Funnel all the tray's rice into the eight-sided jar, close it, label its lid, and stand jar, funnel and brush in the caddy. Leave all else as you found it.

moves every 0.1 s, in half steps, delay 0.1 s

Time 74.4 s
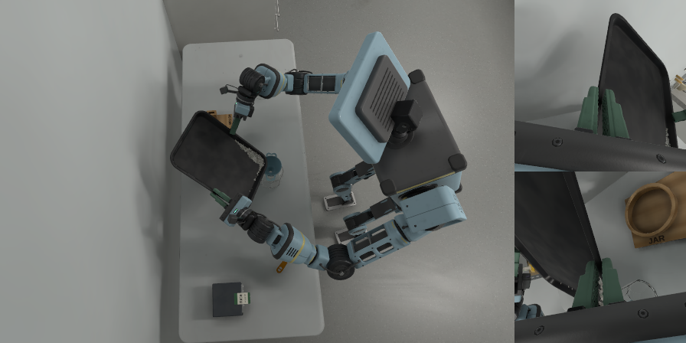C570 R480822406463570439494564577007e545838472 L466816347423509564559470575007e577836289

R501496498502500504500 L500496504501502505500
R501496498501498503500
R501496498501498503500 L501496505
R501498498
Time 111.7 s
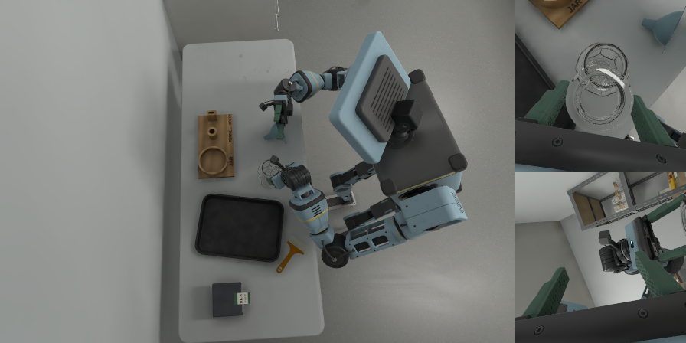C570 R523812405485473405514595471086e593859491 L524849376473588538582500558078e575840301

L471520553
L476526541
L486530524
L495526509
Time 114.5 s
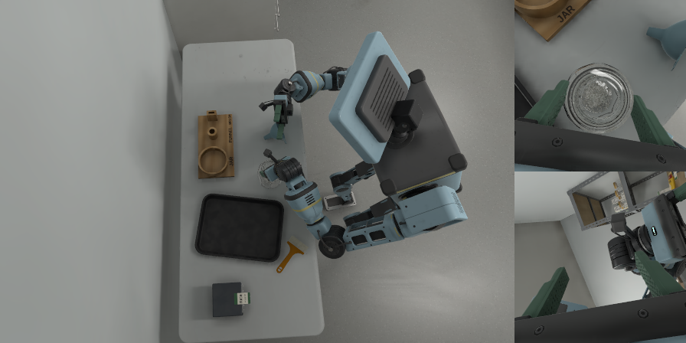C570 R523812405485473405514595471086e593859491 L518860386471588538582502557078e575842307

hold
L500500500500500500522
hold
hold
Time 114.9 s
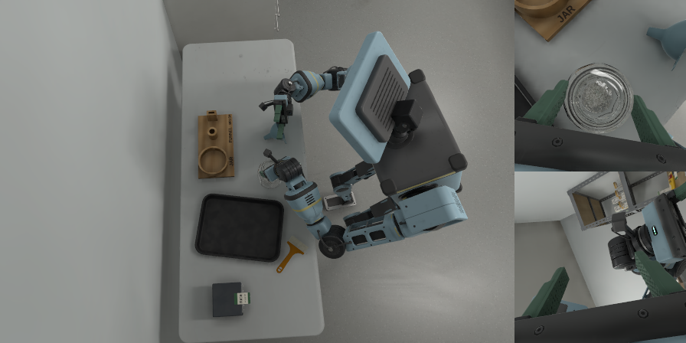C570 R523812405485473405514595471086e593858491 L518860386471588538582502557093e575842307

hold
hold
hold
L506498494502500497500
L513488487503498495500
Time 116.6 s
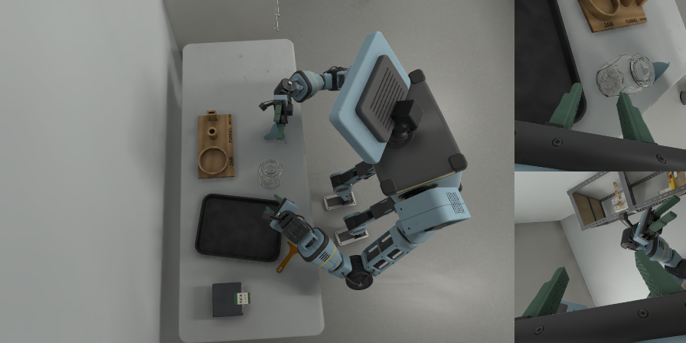C570 R523812405485473405514595471086e593859491 L519848342464565567551454573046e599852279

L493498421528478491500
L491500420528478491493
L491500420528478491500e538512490
L491500420528478491500e535512493
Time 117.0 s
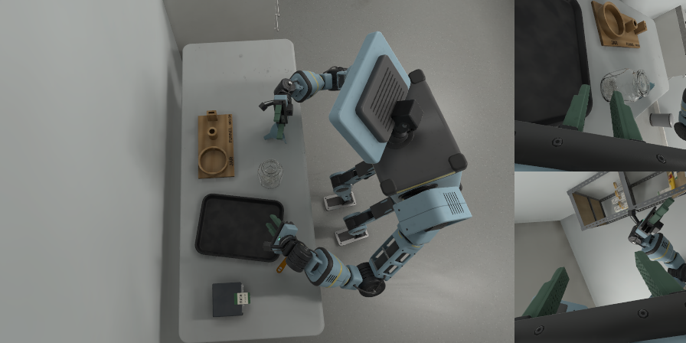C570 R523812405485473405513595471086e593858491 L517848324456553573535435568028e608855275

R500500500 L491502420527478493500e530510492
L491504420528478491500
L491504420528478491500
L490504419528478491500
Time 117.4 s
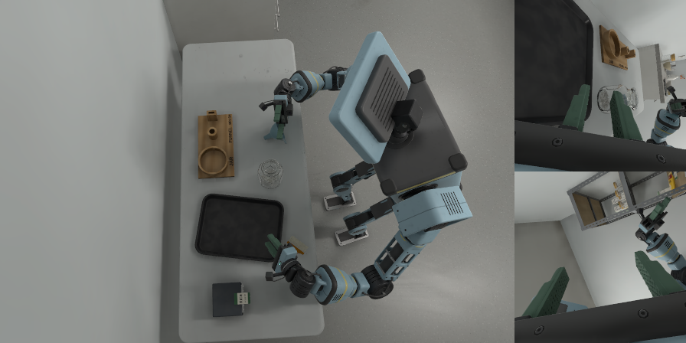C570 R523812405485473405514595471086e593858491 L515848306447539575520420556028e615856273

L491506418528478491500
L491508418528478491500
L490508419528478491500
L490508419527478493500e502502501
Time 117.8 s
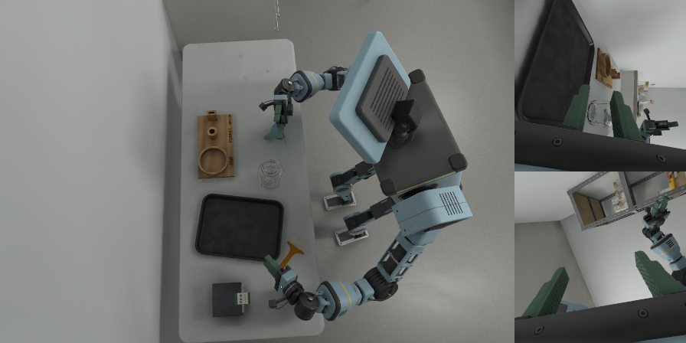C570 R523812405485473405514595471086e593858491 L513850288437527572505408539028e618856272

L491512418527478493500e499500502
L490516419528478491500e496498500
L489518421528478491500
L489522424528478491500
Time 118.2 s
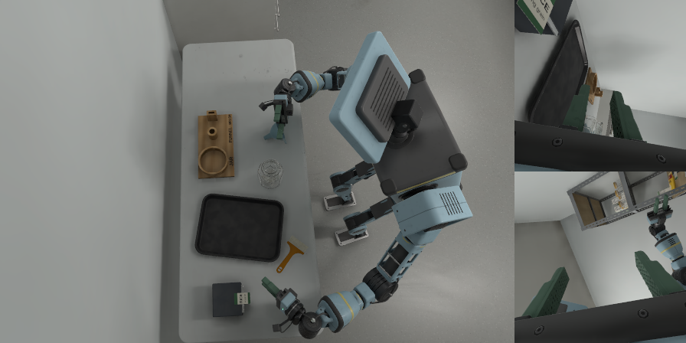C570 R523812405485473405514595471086e593858491 L510853270426516566494402518028e617856271

L490524427526480492500
L490524434523482493500
L492518451517486494500
L497512470509490496500
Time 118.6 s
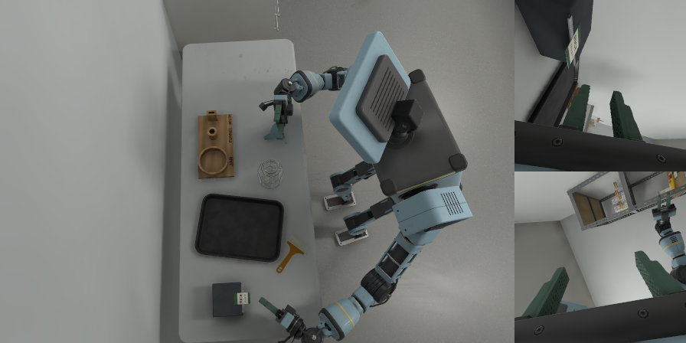C570 R523812405485473405514595471086e593858491 L508858256419510558488401499028e614854270

L498504487504494498500
L499502497
L500500500500500500500
L500500500
L500502500
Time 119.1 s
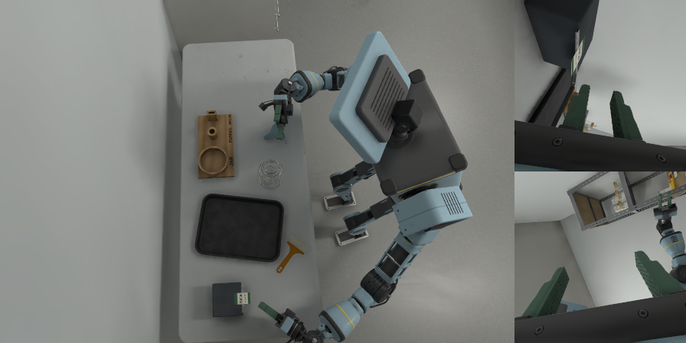C570 R523812405485473405514595471086e593858491 L508859254418509556487401497028e614854270

L496508502
L490518506
L482532508
L476542509500498500500
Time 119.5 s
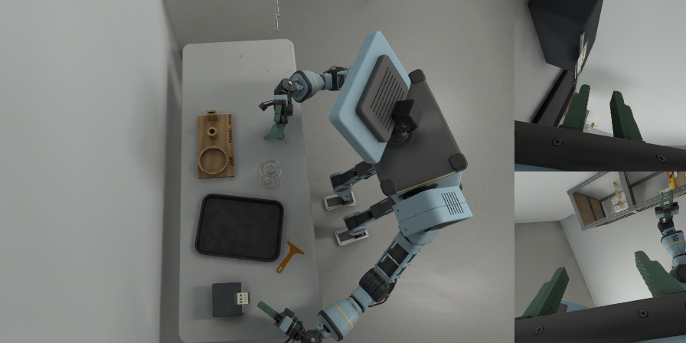C570 R523812405485473405514595471086e593858491 L506863255418509556487401497028e612854271

L475548511
L473546514
L469534517
L468520518500498500500
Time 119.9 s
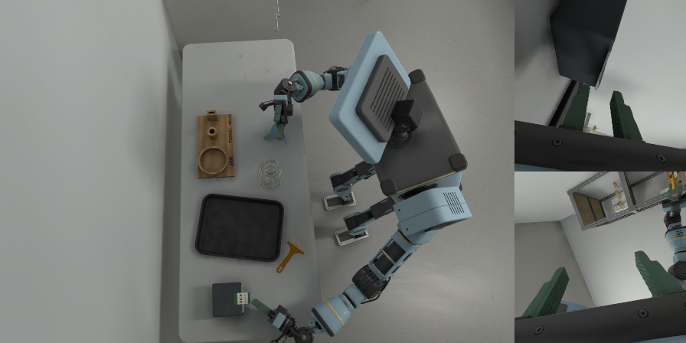C570 R523812405485473405514595471086e593858491 L500872258417509555487401497028e605852274

L475510515
L481506512
L489500507
hold
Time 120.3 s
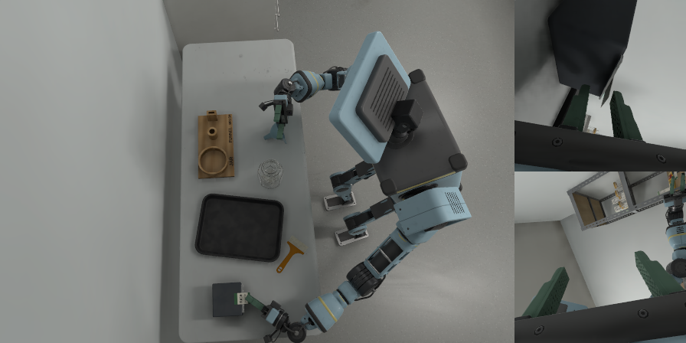C570 R523812405485473405514595471086e593858491 L495873261417509555487401497028e601851275

hold
L501502498500500500472
hold
hold
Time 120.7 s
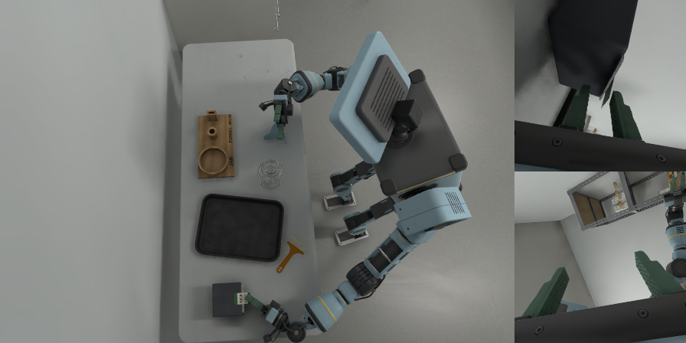C570 R523812405485473405514595471086e593858491 L495873261417508555488401497013e601851275

hold
hold
L502514501
hold
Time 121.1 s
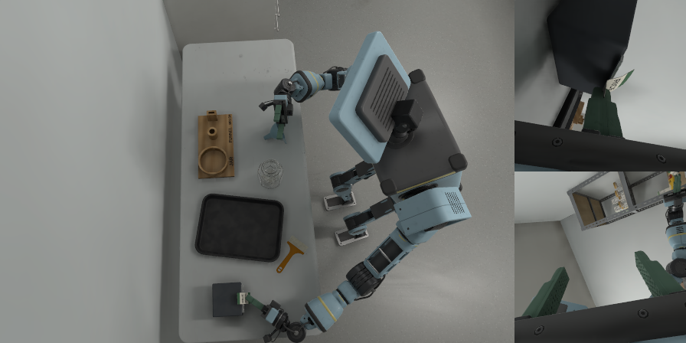C570 R523812405485473405514595471086e593858491 L495874261417509555487401497000e601851275

hold
hold
hold
R499504497503500502500 L512492500
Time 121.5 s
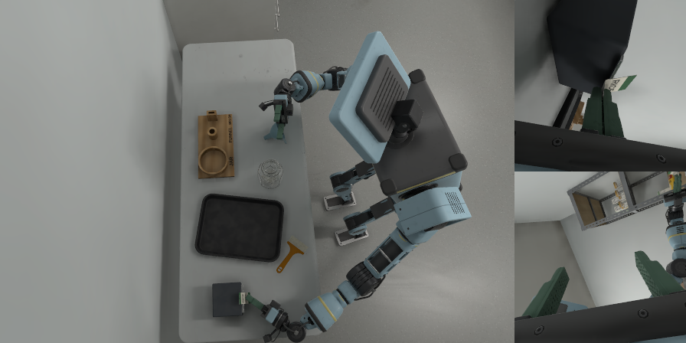C570 R523812405485473405514595471086e593858491 L495874261417509555487401497000e601851275

R499506497506498506497 L523480504
R499510495513496510500 L533466519499504497500e545530506
R496516491521496515484 L541456541498510496500e551532507
R497520489526496518500 L545452566499516495500
